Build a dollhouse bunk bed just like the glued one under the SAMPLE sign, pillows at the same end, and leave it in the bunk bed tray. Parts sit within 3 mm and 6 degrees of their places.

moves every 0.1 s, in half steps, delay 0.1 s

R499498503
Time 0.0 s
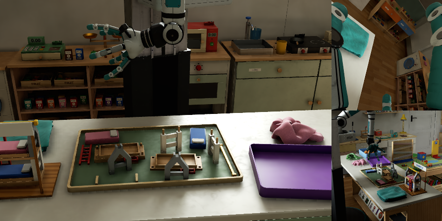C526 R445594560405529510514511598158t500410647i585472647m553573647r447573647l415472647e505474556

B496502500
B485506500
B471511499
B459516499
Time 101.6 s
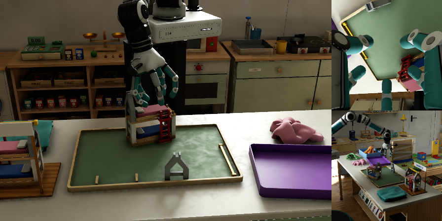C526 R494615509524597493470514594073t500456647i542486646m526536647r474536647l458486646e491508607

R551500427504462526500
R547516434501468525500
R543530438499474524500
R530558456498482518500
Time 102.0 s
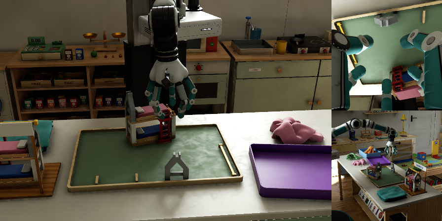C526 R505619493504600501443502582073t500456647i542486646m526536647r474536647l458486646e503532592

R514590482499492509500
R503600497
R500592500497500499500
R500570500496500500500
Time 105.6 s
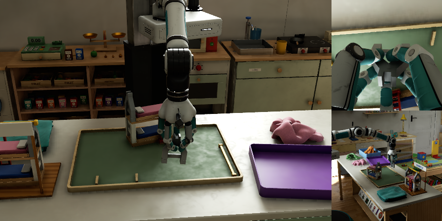C526 R507640490500600499440501580016t500480646i515492645m506516645r493508642l481499645e505546588

R500426511500492500500t499506497
R499424526502480499500t499507497
R498428544502466499500
R496446566500450500500
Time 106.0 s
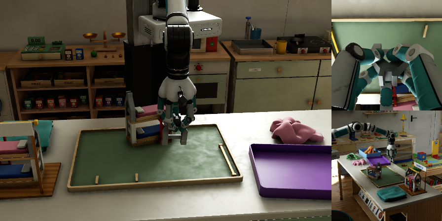C526 R507624495500600500429501570016t500480647i515492645m506516645r493508642l481499645e505530592

R493466582501438502500t499507496i498509498m505492498r501497498l508490498
R493482593501428502500t499508496i498510497m505491498r502496498l509490497
R493492599500422500500t499509495i497511496m505490497r502495497l510490496
R494498605502416499500t499509495r502496497
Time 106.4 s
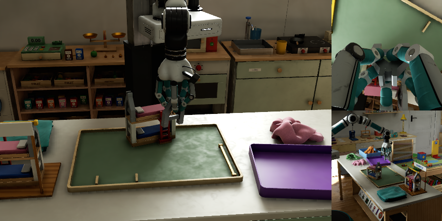C526 R506620511500600499406500533015t500480646i515492645m506515645r493508642l481499645e504514601

R493498608502414499500t499509495i497511497l510490497
R493498608503414501500t499509496
R493498608503414501500t499509496m505491498
R494498607502414499500t499509496r502496497
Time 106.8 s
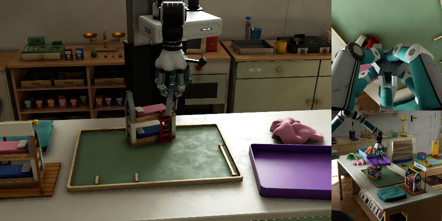C526 R504620533500600499404500471015t500480646i515492645m506515645r493508641l482499645e503499615

R492498606502416499500t499510495
R492508595500424500500t499510495
R494522579500436500500t499510496
R496532551502458499500t499510496
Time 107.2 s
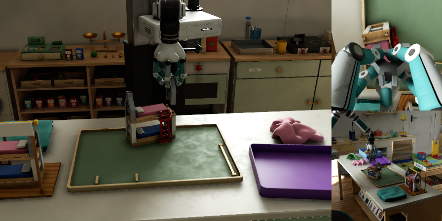C526 R502622556500600499441500419015t500480646i515492645m506515645r493508641l482499645e503488629

R498534522502482499500t499510496
R498524507t499510495
R499510503t499510495
Rt499510495
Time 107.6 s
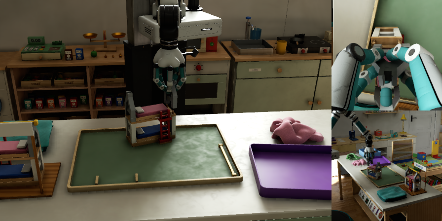C526 R502628559501600500448500415015t500480647i515492645m506515645r493508641l482499645e502489627

Rt499510495
Rt499510495
R498500501504502500500t499510495
R497504503510504498500t499510495
R498508505512506498500t499510495
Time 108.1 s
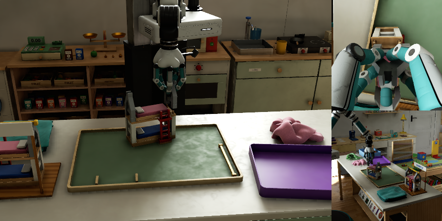C526 R502628559500600502447502415015t500480647i515492645m506515645r493508641l482499645e502490626

R497506503512508498500t499510495
R498508505510506498500t499510495
R497508503506502500500t499510495
R499510503t499510495
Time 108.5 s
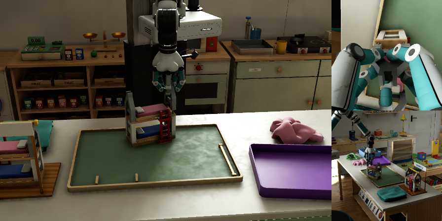C526 R502630560502599510443509418015t500480647i515492645m506515645r493508641l482499645e502492623

R499510503t499510495
R501510502t499510495
R499498503t499510495
hold
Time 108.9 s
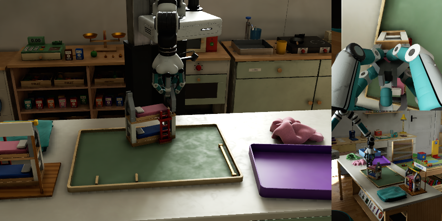C526 R502631560502599511443510418014t500480646i515492645m506514644r494507641l482499644e502493621

R498498501
hold
hold
hold
R501490502
